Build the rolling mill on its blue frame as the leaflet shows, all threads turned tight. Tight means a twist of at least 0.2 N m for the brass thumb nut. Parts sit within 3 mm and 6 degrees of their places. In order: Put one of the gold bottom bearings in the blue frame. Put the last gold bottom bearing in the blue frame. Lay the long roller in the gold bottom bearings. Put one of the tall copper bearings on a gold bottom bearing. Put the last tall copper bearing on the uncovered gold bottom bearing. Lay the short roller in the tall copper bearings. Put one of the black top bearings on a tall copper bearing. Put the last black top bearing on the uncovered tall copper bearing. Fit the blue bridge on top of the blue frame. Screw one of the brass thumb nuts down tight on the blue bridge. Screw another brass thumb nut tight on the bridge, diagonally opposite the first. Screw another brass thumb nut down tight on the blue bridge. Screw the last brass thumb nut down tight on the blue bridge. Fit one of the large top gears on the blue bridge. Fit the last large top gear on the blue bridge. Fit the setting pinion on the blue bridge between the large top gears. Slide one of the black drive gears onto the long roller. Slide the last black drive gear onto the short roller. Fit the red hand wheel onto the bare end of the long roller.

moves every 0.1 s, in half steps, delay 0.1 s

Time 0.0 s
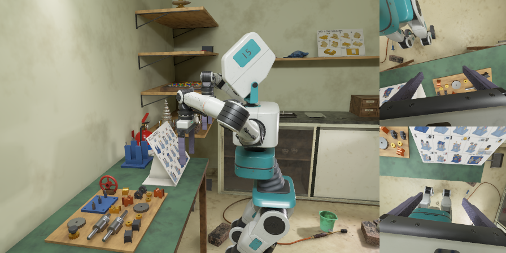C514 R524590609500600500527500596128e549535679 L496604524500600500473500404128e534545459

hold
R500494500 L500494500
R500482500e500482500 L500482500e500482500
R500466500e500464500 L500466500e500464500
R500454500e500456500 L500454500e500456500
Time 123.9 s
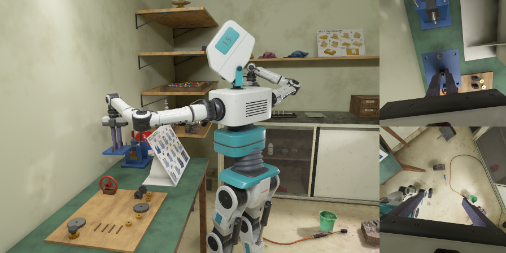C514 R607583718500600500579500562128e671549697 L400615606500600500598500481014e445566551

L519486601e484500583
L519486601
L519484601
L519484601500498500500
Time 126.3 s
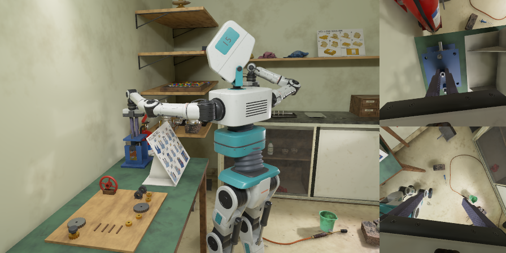C514 R607583719500600500579500562128e671549697 L410617668500600500598500482014e451563606

hold
hold
L506470496
L512456495502500502500
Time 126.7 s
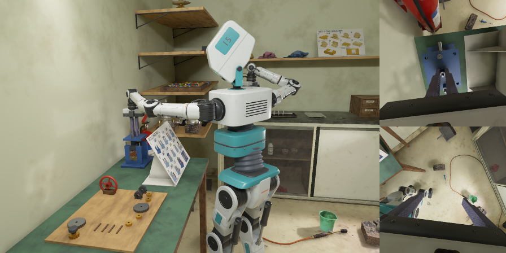C514 R607583719500600500579500562128e671549697 L411617668500600499598500482014e451562606

L516472495
L518504493
L512516495
L506506498
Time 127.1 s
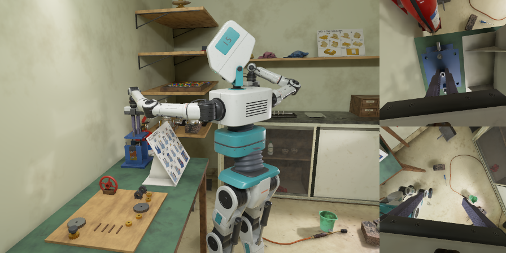C514 R607583719500600500579500562128e671549697 L414616667499600500598501482014e449564601

L502494500
hold
hold
hold
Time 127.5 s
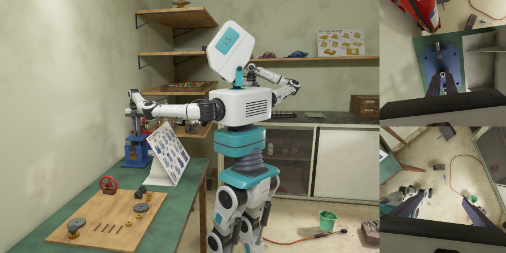C514 R607583719500600500579500562128e671549697 L414617667500600500598500482014e449565601

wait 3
L504498500500502500500
L504504500500502498500
L502506498
L502504498
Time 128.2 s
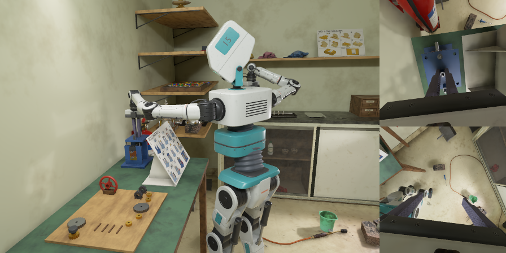C514 R607583719500600500579500562128e671549697 L414619667501600500598499481014e449566602

L502506500
L502514500
L502524500
L502532498
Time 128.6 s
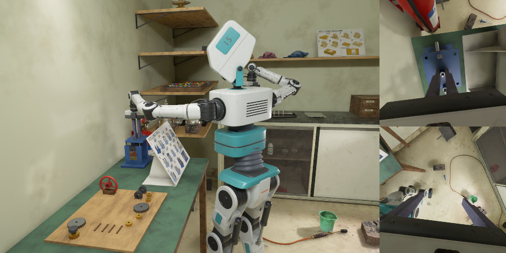C514 R607583718500600500579500562128e671549697 L414620667500600501598500481014e449566602

L502540498
L502546498
hold
L502548498
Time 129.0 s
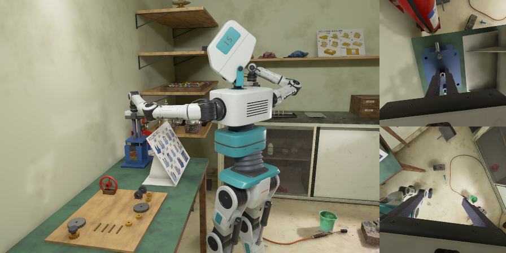C514 R608583718500600500579500562128e671549697 L414621667500600501598500481015e449566601

L502540498
hold
hold
L502534498
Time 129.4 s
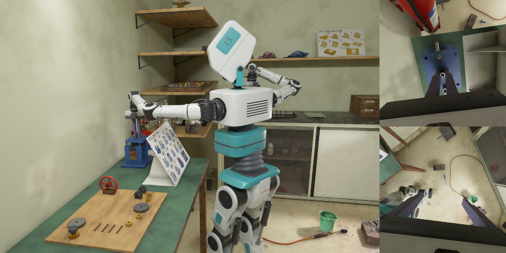C514 R608583718500600500579500562128e671549697 L414621667500600501598500481014e449566602

L502528498
L502524498
L502520498
hold
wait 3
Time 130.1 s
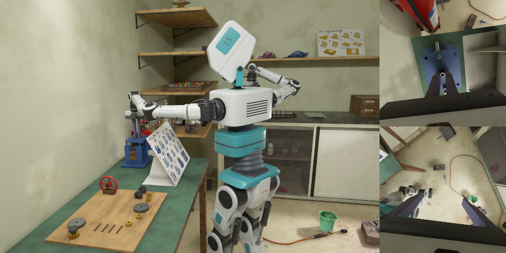C514 R607583718500600500579500562128e671549697 L414621667500600501598500481014e449566601

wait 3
L502500498
L502484498
hold
L502490498
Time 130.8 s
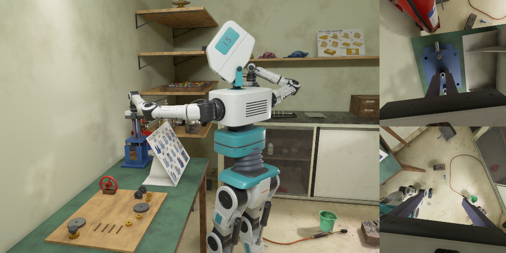C514 R607583719500600500579500562128e671549697 L414620667500600500598500481014e449566601

L502498500
L500500500
L500500500498500500500
hold
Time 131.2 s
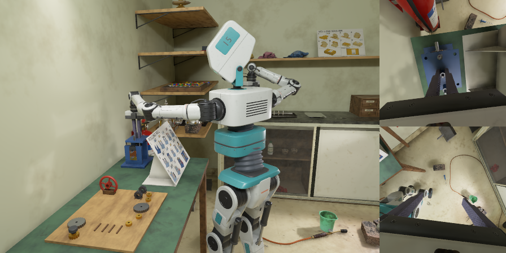C514 R607583718500600500579500562128e671549697 L414621667500600500598500481014e449566601

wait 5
L500480498
L500464500
L500468502500498500500
L504488500
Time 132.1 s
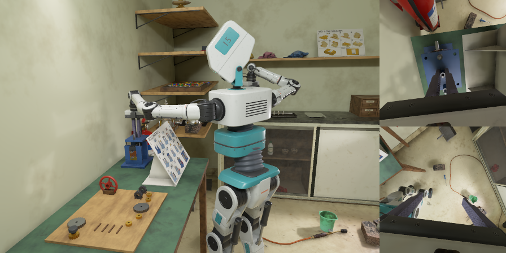C514 R607583719500600500579500562128e671549697 L414618667500600499598499481014e449565602

L502500498
L500500500
L502494500
hold
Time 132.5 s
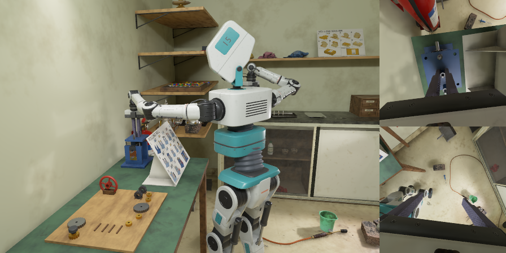C514 R607583719500600500579500562128e671549697 L414619667500600499598499482014e449565602

hold
hold
hold
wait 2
L494488502
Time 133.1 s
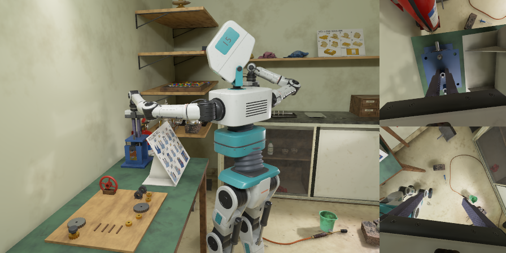C514 R607583719500600500579500562128e671549697 L414619667500600499598499482014e449565602

L486486505
L488486505502500500500
L492486504
hold
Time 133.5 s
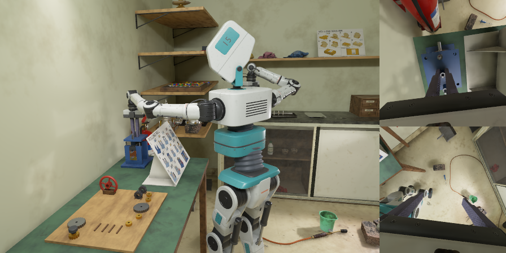C514 R607583719500600500579500562128e671549697 L411619668501600500598499482014e450564605

L502488498500500502500
hold
L502490498
hold
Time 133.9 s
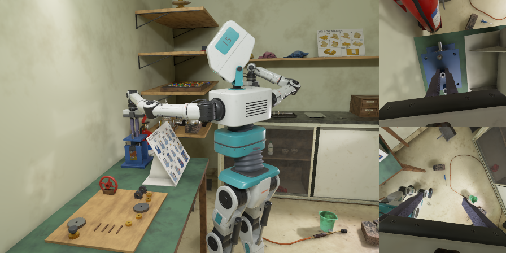C514 R607583719500600500579500562128e671549697 L411619668500600500598500482014e450564605

hold
hold
L502494500
L502502500
L502504500
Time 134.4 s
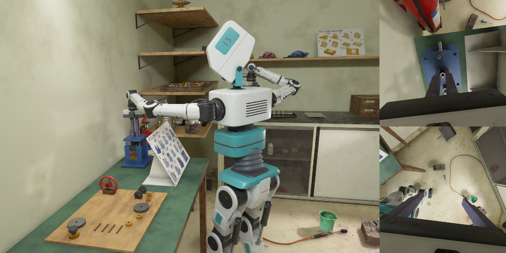C514 R607583719500600500579500562128e671549697 L411619668500600500598500482014e450564605

L502502500
L502506500
L502510500
L502510500
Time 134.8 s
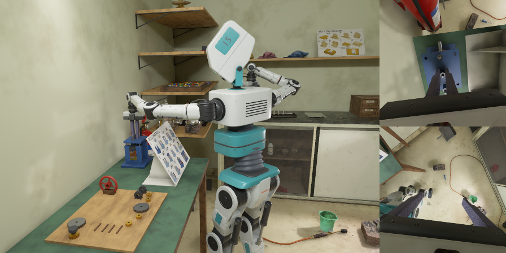C514 R607583719500600500579500562128e671549697 L411623668500600500598500482014e450565605

L502508500
L502506500
L502502500
hold
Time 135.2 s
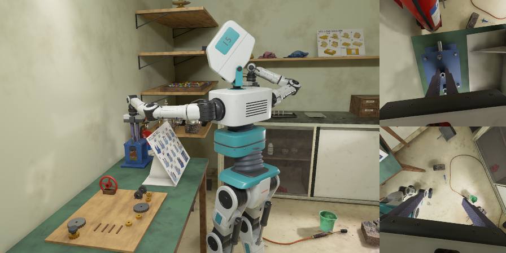C514 R607583718500600500579500562128e671549697 L411627668500600500598500482014e450567605

hold
L500490500
hold
hold
L502490500
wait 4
L502490500500500500512
L502498500
hold
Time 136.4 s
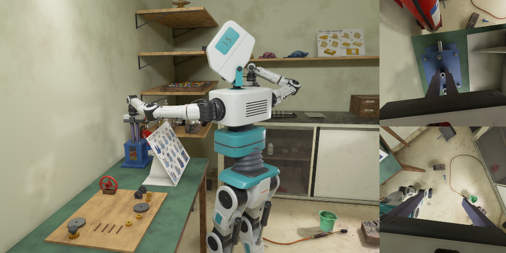C514 R607583718500600500579500562128e671549697 L411627668500600500598500482014e450567605

hold
hold
hold
hold
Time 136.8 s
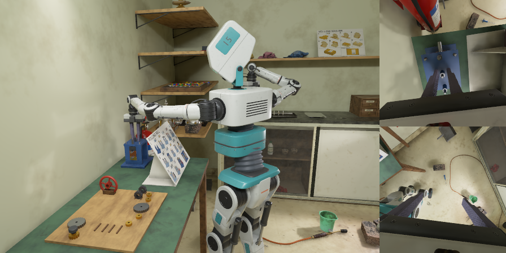C514 R607583718500600500579500562128e671549697 L411626668500600500598500482026e450567605

L500492498
L502474498
L498454494502494500500
L495442486502486504500
